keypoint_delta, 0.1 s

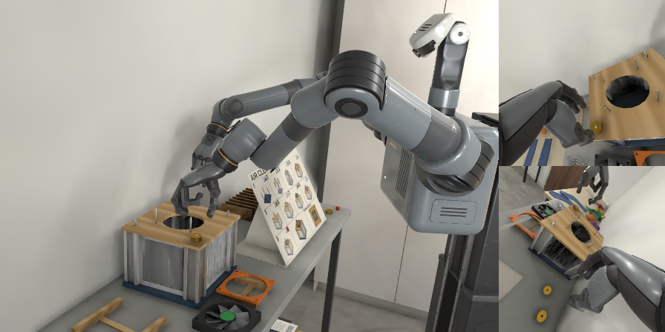R -104 471 1392, -8 99 11, -43 7 -90, 43, tips 17 17 124, 26 77 125, 6 77 124, -13 40 67. L -99 442 1058, 0 100 0, 100 0 -1, 44, tips 17 -16 124, 26 -77 125, 6 -77 124, -13 -40 67. Base. Camera 697, 2 29 96, 100 -6 0

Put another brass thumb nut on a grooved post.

R500500500502500504498501496t500500500i500500500m500499500r500500500 L500500500505500500496500500t500501500i500500500m500500500r500500500 B500500510
